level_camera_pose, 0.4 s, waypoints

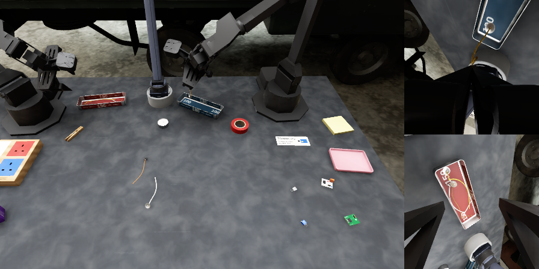R -460 483 709, 21 85 48, 6 -50 86, 60. L -53 485 728, -36 79 49, -32 39 -86, 0. Camera 614, 0 73 68, 100 0 0
R385621427521585548506450586060 L487621432464579549468539414000

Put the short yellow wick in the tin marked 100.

L489624431465579550468540414000
